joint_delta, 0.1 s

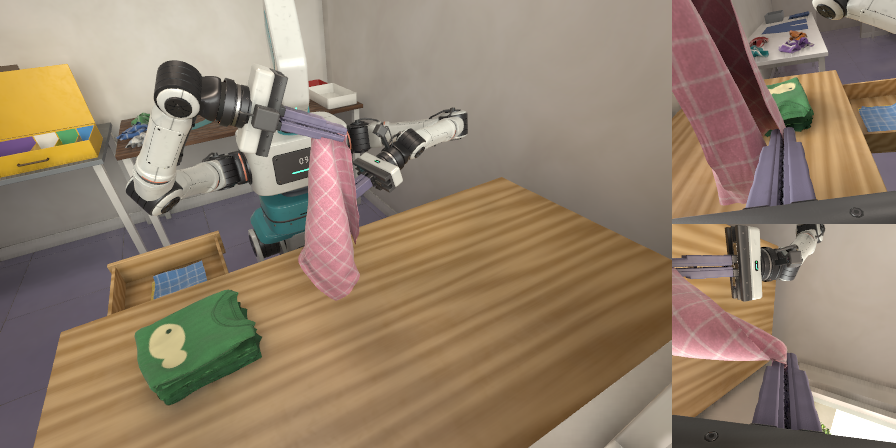R joints 111 33 -58 64 -48 84 -120, 497 -60 1238, 9 91 -41, 6 41 91, 2. L joints 104 51 -88 119 -49 31 -30, 411 -38 1023, 12 -93 -35, -99 -11 -3, 2. Torso joints 194. Base. Camera 1014 -312 1450, -74 34 -59, 45 89 -6

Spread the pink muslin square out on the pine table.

R516516485525477488541498 L532500491493487526522498 B500500500
